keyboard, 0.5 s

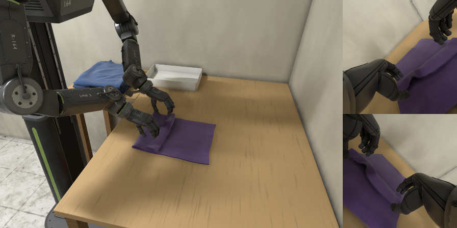R -79 560 739, 24 97 -4, 96 -24 -15, 32, tips 13 17 105, 18 61 105, 4 62 106, -11 61 102, -23 66 92. L -30 558 880, 23 97 -8, -91 25 32, 35, tips 13 -15 105, 17 -63 106, 3 -61 105, -11 -60 102, -23 -75 92. Base. Camera 612, 0 54 84, 100 0 0

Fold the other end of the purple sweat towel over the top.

R> a8 f4 e1 j3 x14 thumb 0 6 0 index 0 -6 0 middle 0 -5 0 ring 0 -7 0 little 0 -7 0 L> a9 f4 w4 i1 q1 j3 x18 thumb 0 -8 0 index 0 8 0 middle 0 6 0 ring 0 7 0
